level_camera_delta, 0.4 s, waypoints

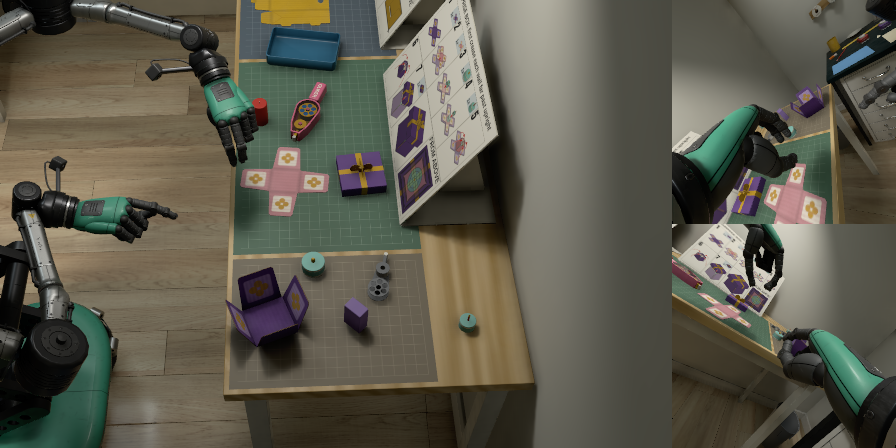R -343 1304 914, 59 81 -2, 81 -59 -5, 0, tips 33 78 95, 29 110 122, 5 40 64, -10 38 59, -22 38 55. L -180 1214 1031, 19 91 -38, -39 42 82, 27, tips 17 -27 124, 24 -69 126, 6 -68 126, -10 -40 66, -22 -39 59. Base. Camera 2154, 1 81 58, 100 -1 0

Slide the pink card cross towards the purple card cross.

R500500500t500500501m500500499r500500500l500500500 L500500500500500500508t543427453i503428474m498416479r493406541l483433537 B500500500
